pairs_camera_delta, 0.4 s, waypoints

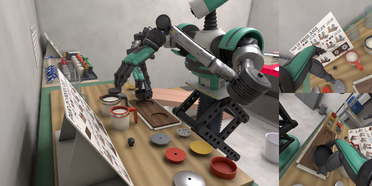R 22 -2 1061, -1 93 37, 38 34 -86, 88, tips 15 -5 125, 24 97 125, 6 97 125, -10 42 56, -22 42 51. L -22 -34 715, -1 93 36, 92 -13 38, 96, tips 15 12 123, 21 -106 124, 4 -106 125, -13 -107 122, -28 -104 102. Base. Camera 466, 1 -93 -36

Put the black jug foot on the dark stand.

R: position x=+8 y=+14 z=-17 rotation rx=-0.1 ry=-1.0 rz=-0.1 grip=-15 thumb thumb_x=+0 thumb_y=+12 thumb_z=+1 index index_x=+0 index_y=-7 index_z=+1 middle middle_x=+0 middle_y=-7 middle_z=+0 ring ring_x=+0 ring_y=+0 ring_z=+0 little little_x=+0 little_y=+0 little_z=+0 | L: position x=+0 y=-1 z=+0 rotation rx=+0.0 ry=+0.0 rz=+0.1 | base forward=+0 left=+0 turn_left=+0.0
